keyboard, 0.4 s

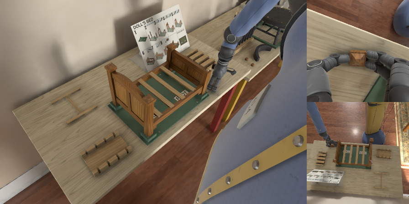R 397 932 915, -2 100 -1, -52 -2 -85, 38, tips 0 -31 159, 15 29 160, -15 29 160. Base. Camera 1694, 2 77 64, 100 -2 0

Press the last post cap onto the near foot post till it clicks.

> r15 w1 x17 thumb 0 7 -3 index 0 -7 -3 middle 0 -6 -2
